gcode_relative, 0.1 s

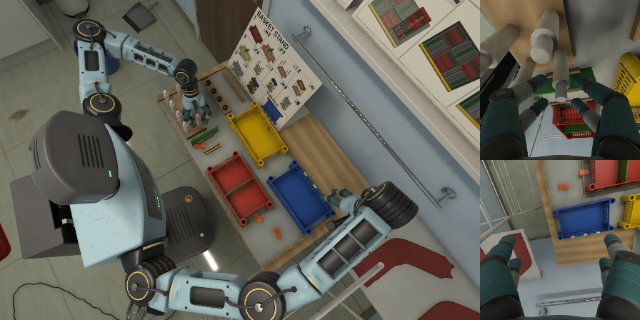R 574 -286 369, 0 0 -100, 0 100 0, 112, tips 19 -66 131, 19 66 131, -19 66 131, -19 -66 131. L 339 259 103, -4 -37 -93, 100 -9 0, 33, tips 19 25 131, 19 -24 131, -19 -25 131, -19 24 131. Base. Camera 271 -231 1066, 16 27 -95, 92 -39 4

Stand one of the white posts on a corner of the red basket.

T2 G91 G1 X0.0 Y0.0 Z0.0 A0.0 B0.0 C0.0 S26.8
T2 M100 (thumb) 0.0 -4.5 0.1
T2 M100 (index) 0.0 5.0 0.1
T2 M100 (middle) 0.0 5.4 0.1
T2 M100 (ring) 0.0 -6.1 0.1
